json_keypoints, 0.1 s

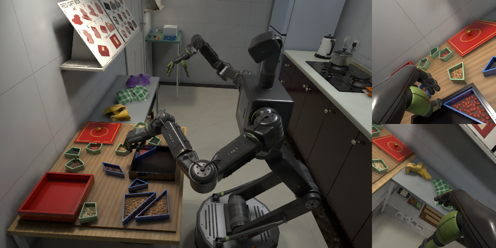R 422 -413 241, 0 0 -100, 100 0 0, 96, tips 15 -12 123, 21 106 124, 4 106 125, -13 107 122, -28 104 102. L 578 137 94, 18 -5 -98, -98 -3 -18, 14, tips 15 -32 124, 23 -61 126, 6 -61 125, -10 -41 64, -22 -40 58. Base. Camera 344 1011 798, 1 -84 -54, -100 -4 4
{"right": {"points": [422.3, -413.6, 360.7, 364.0, -413.4, 240.9, 480.0, -413.4, 240.5], "thumb": [15.0, -12.0, 123.1], "index": [21.1, 105.6, 124.2], "middle": [4.0, 106.3, 125.3], "ring": [-12.5, 106.7, 121.6], "little": [-28.1, 104.4, 102.2]}, "left": {"points": [556.6, 143.9, 211.8, 561.5, 136.9, 90.9, 594.8, 137.8, 97.0], "thumb": [15.0, -32.2, 124.4], "index": [23.3, -61.1, 125.6], "middle": [6.5, -60.9, 125.2], "ring": [-9.8, -41.0, 64.2], "little": [-21.8, -39.5, 57.6]}, "base": [0.0, 0.0, 0.000]}

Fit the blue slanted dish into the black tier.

{"right": {"points": [422.3, -413.6, 360.7, 364.0, -413.6, 240.8, 480.0, -413.5, 240.6]}, "left": {"points": [575.0, 147.7, 211.8, 581.3, 145.1, 90.8, 612.4, 156.9, 96.9], "thumb": [14.9, -32.1, 124.4], "index": [23.3, -60.7, 125.6], "middle": [6.4, -61.7, 125.5], "ring": [-9.8, -41.1, 65.7], "little": [-21.7, -39.5, 59.6]}, "base": [0.0, 0.2, 0.000]}
